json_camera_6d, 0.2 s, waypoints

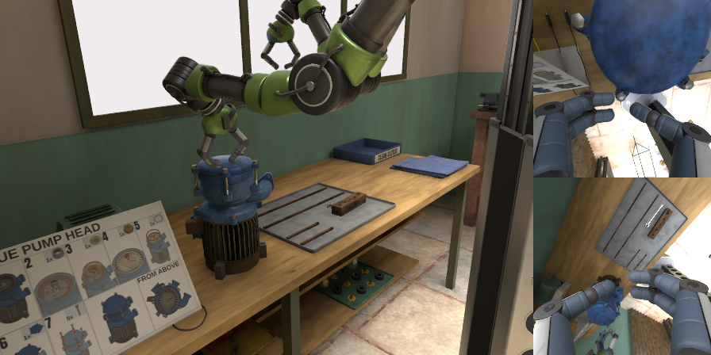R 51 -366 1287, 5 95 30, 99 -1 -13, 18, tips 0 -18 130, 12 17 131, -12 17 131. L -103 -32 963, 8 92 39, 87 -26 43, 18, tips 0 18 129, 12 -18 131, -12 -16 130. Base. Camera 592, -4 -95 -31
{"right": {"position": [0.051, -0.366, 1.287], "rotation": [0.119, -0.307, 0.944, 0.992, -0.007, -0.127], "gripper": 0.018, "thumb": [0.000, -0.018, 0.130], "index": [0.012, 0.017, 0.131], "middle": [-0.012, 0.017, 0.131]}, "left": {"position": [-0.103, -0.032, 0.963], "rotation": [-0.493, -0.304, 0.816, 0.866, -0.260, 0.426], "gripper": 0.018, "thumb": [0.000, 0.018, 0.129], "index": [0.012, -0.018, 0.131], "middle": [-0.012, -0.016, 0.130]}, "base": [0.000, 0.000, 0.000]}

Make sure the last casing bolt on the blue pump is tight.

{"right": {"position": [0.051, -0.366, 1.287], "rotation": [0.119, -0.307, 0.944, 0.992, -0.007, -0.127], "gripper": 0.018, "thumb": [0.000, -0.018, 0.130], "index": [0.012, 0.016, 0.130], "middle": [-0.012, 0.018, 0.131]}, "left": {"position": [-0.099, -0.048, 0.963], "rotation": [-0.526, -0.312, 0.791, 0.849, -0.253, 0.465], "gripper": 0.012, "thumb": [0.000, 0.015, 0.128], "index": [0.012, -0.016, 0.129], "middle": [-0.012, -0.015, 0.130]}, "base": [0.000, 0.000, 0.000]}
